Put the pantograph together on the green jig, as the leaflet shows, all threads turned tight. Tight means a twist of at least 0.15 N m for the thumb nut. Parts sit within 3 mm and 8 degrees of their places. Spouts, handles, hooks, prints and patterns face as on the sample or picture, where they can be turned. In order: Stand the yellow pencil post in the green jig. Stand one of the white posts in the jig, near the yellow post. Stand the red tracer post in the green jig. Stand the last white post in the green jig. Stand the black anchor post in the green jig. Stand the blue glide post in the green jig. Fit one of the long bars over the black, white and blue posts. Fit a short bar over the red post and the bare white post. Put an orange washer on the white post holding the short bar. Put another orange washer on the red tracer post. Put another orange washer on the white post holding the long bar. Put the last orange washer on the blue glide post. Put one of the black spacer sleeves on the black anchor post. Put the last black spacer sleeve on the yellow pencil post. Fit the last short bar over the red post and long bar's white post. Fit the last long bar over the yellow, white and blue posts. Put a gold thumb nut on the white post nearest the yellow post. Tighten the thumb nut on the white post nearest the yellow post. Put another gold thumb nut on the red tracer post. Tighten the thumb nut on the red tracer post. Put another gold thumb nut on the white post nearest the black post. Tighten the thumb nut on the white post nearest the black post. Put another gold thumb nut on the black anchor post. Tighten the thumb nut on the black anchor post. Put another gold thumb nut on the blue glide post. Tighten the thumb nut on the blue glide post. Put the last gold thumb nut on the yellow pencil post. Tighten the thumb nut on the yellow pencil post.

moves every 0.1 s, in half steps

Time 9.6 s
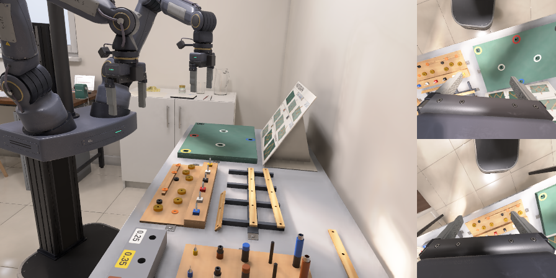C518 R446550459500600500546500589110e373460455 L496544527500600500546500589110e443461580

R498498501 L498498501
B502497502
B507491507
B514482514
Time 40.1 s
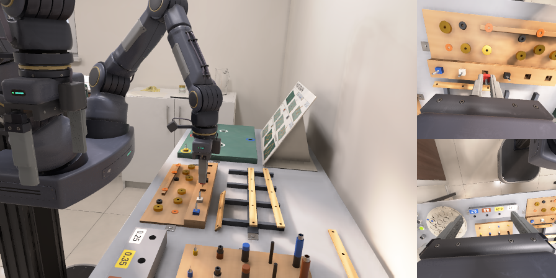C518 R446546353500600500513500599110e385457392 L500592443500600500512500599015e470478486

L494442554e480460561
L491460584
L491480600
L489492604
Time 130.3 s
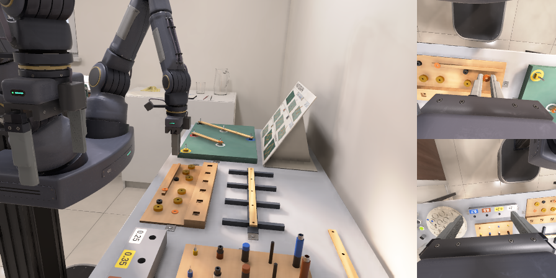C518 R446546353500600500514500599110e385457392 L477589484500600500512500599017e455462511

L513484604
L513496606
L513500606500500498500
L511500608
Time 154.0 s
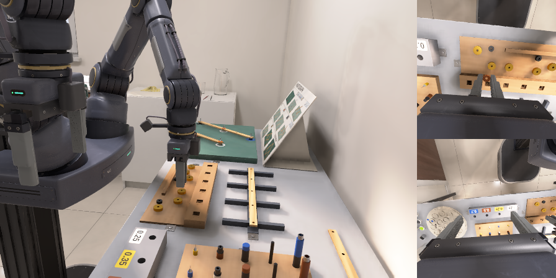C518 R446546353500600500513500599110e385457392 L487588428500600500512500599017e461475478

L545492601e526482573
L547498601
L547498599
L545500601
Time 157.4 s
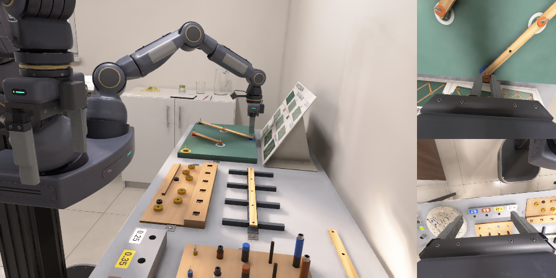C518 R446546353500600500514500599110e385457392 L551593562500600500512500599017e483497548

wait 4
L498500500
hold
L498504500
L498506500
L498508500
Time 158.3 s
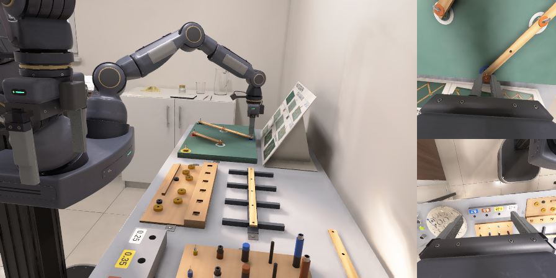C518 R446546353500600500513500599110e385457392 L551594562500600500512500599017e483498548

L498510500
L498510500
L498510500
L498508500
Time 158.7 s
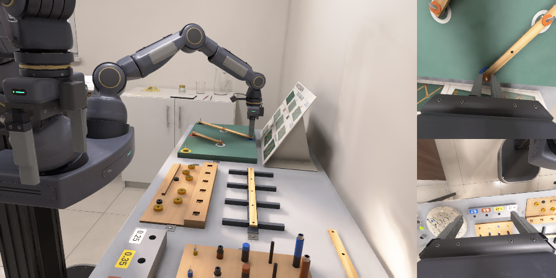C518 R446546353500600500514500599110e385457392 L551597562500600500512500599017e484499548

L498508500
L498506500
hold
hold
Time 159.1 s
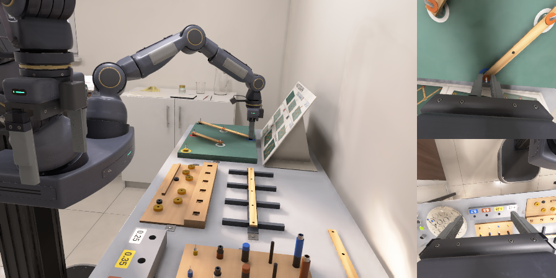C518 R446546353500600500513500599110e385457392 L551598562500600500512500599017e484500548

hold
L498498500500500500510
hold
hold
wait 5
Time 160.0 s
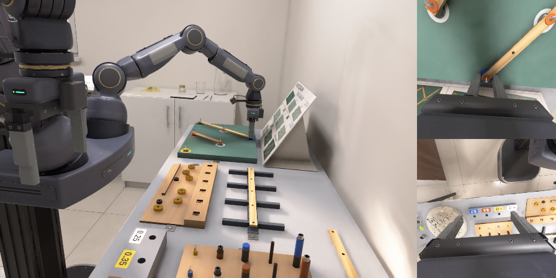C518 R446546353500600500513500599110e385457392 L550598562500600500512500599027e484500548

L498482500
L496466496500500500503
L483452477
L467452457
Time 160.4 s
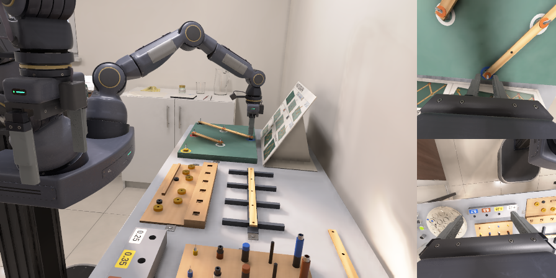C518 R446546353500600500514500599110e385457392 L549592560500600500512500599028e482495547

L452464435
L440486420
L437496414
L437498412
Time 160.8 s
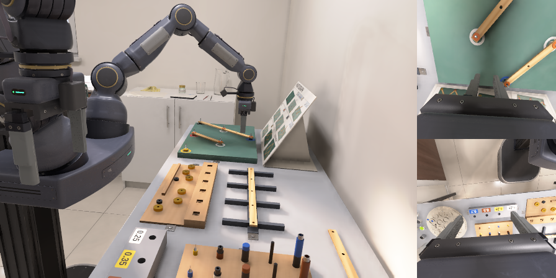C518 R446546353500600500514500599110e385457392 L538588544500600500512500599030e474482542

L435498412
L435498414
L437498414
L439498414
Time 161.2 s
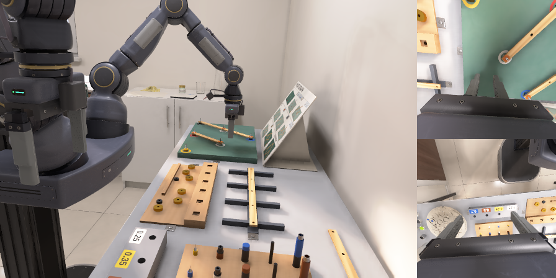C518 R446546353500600500513500599110e385457392 L525588527500600500512500599030e469474534

L437500414
L437500414
L437498414
L435498412e485484466
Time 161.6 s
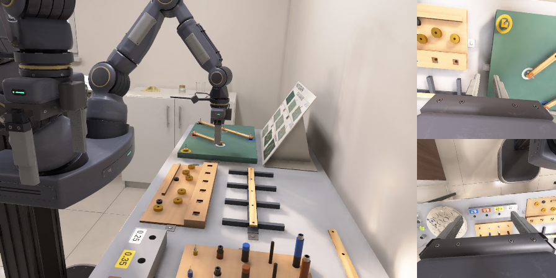C518 R446546353500600500513500599110e385457392 L512588508500600500512500599030e464469526

L435498414
L435500414
L437500414
L437500414
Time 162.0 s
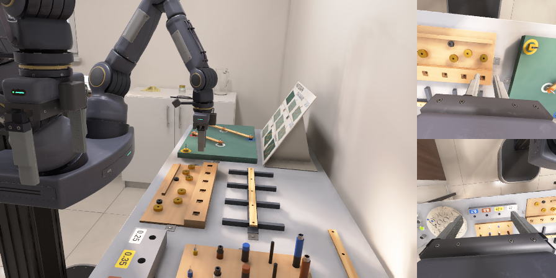C518 R446546353500600500513500599110e385457392 L498588489500600500512500599030e461466516

L437500414
L438506416
L444522426
L456538443
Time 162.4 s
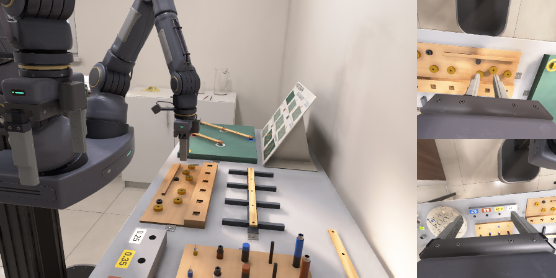C518 R446546353500600500513500599110e385457392 L484590469500600500512499599030e459465503

L473542467
L490536490
L498520500
hold
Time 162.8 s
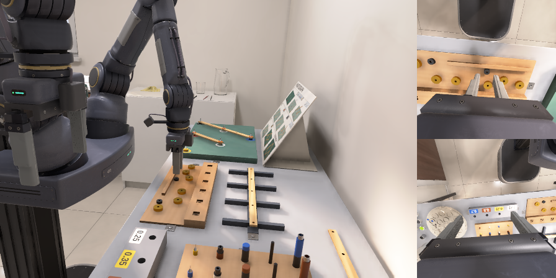C518 R446546353500600500513500599110e385457392 L480598464500600500512500599030e462469494

hold
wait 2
L500500504
hold
L498500504
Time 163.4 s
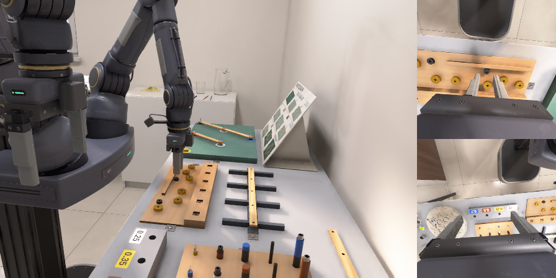C518 R446546353500600500514500599110e385457392 L480598465500600500512500599030e462469495

hold
L498498502
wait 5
L498508502
L496518502
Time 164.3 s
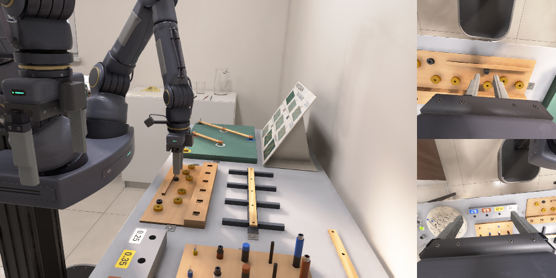C518 R446546353500600500513500599110e385457392 L480598465500600500512500599030e463469494

L496528500
L498530500
L500524502
L500512502
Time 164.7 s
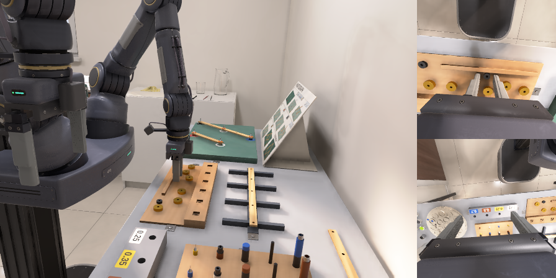C518 R446546353500600500513500599110e385457392 L480604465500600500512500599030e465473490

L498506502
hold
hold
L498498502500500500470
hold
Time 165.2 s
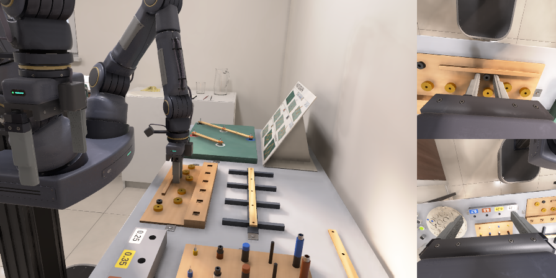C518 R446546353500600500514500599110e385457392 L480605465500600500512500599030e466473489

hold
hold
hold
hold
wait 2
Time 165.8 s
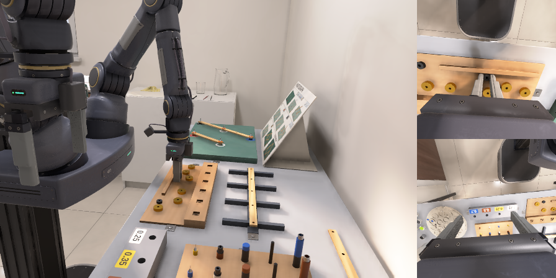C518 R446546353500600500513500599110e385457392 L480605465500600500512500599015e466473489

L498482502
L498462504
L500442510
L501430522
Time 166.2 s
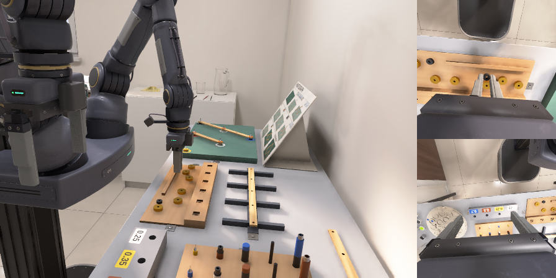C518 R446546353500600500514500599110e385457392 L480596466500600500512500599015e462469495

L502438554
L507454586
L509476602
L509492610
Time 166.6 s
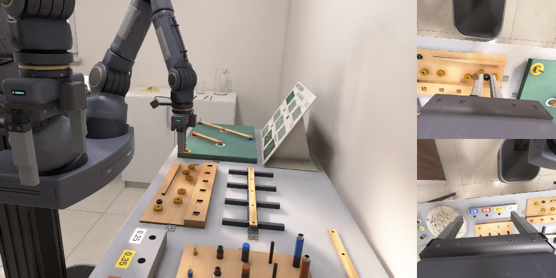C518 R446546353500600500514500599110e385457392 L482587484500600500512500599015e455462513

L509500610
L511500608
L509498608
L509498608
